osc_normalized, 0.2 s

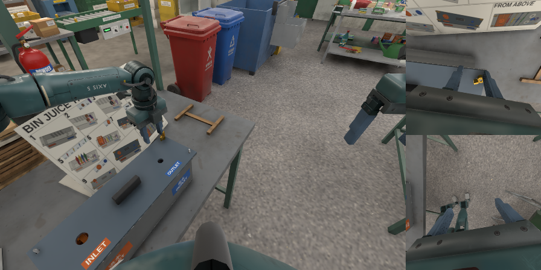R 379 -328 318, 0 -1 -100, 0 -100 1, 96. L 551 182 142, -1 1 -100, 81 -59 -1, 45. Base. Camera 111 3 571, 72 2 -69, 3 -100 0

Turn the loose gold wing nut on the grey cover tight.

[0.000, 0.000, 0.000, 0.000, 0.000, 0.000, -0.74, -0.047, -0.115, -0.005, 0.005, 0.003, 0.088, 0.17, 0.000, 0.000, 0.000]
